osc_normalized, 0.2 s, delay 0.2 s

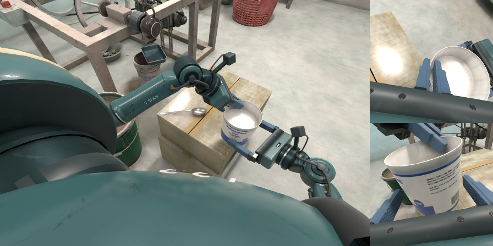R 454 100 492, 16 97 -19, 99 -16 1, 110. L 497 156 546, 54 -54 -64, -67 -74 5, 7. Camera 88 46 962, 47 37 -80, 62 -79 0

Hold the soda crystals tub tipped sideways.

[0.005, 0.047, 0.002, 0.000, 0.000, 0.000, -1.00, 0.000, 0.000, 0.000, 0.000, 0.000, 0.000, 1.00]
